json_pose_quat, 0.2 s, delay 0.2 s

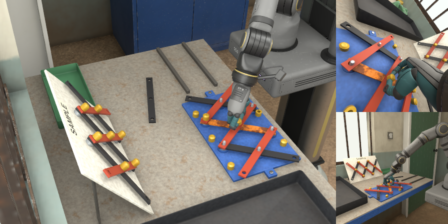R 387 318 27, -12 -9 -99, 82 56 -15, 4, tips 15 26 89, 15 48 92, 6 38 53. Base. Camera 907 1035 830, -31 -68 -66, -92 40 2
{"arm": {"position": [0.387, 0.318, 0.027], "rotation": [0.032, -0.465, -0.882, 0.067], "gripper": 0.004, "thumb": [0.015, 0.026, 0.089], "index": [0.015, 0.048, 0.092], "middle": [0.006, 0.038, 0.053]}, "base": [0.000, 0.000, 0.000]}

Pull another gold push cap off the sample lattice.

{"arm": {"position": [0.384, 0.318, 0.033], "rotation": [-0.001, -0.463, -0.886, 0.000], "gripper": 0.000, "thumb": [0.015, 0.037, 0.085], "index": [0.017, 0.036, 0.084], "middle": [0.006, 0.038, 0.052]}}
